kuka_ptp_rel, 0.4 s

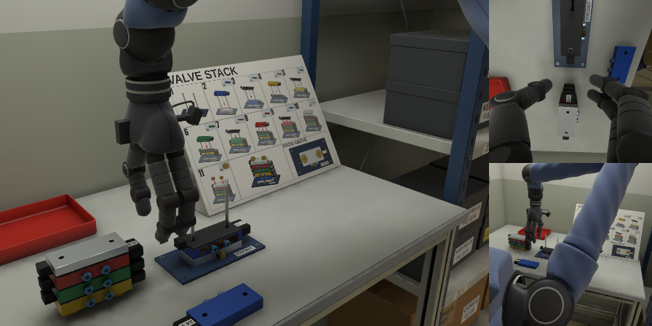R joints 140 23 -118 113 -65 38 8, 651 -46 109, 1 1 -100, -98 19 0, 66, tips 0 -45 176, 15 43 178, -15 43 178. Torso joints 413. Base. Camera 152 331 427, 61 -71 -36, -76 -65 0

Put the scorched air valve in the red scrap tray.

PTP_REL {A1 1.00, A2 6.91, A3 -3.49, A4 5.28, A5 -0.81, A6 -3.02, A7 -4.32}
GRIP(66.6)
